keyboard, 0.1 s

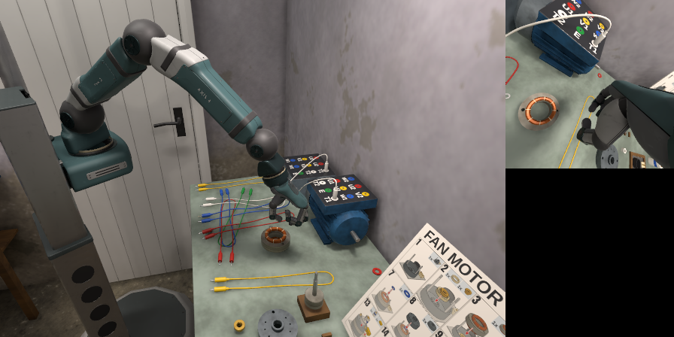R 68 522 622, -27 96 -8, 96 26 -13, 8, tips 18 30 106, 18 63 108, 7 44 74. Base. Camera 657, -2 49 87, 100 3 0

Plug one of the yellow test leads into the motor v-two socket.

> a5 f3 s3 q3 j2
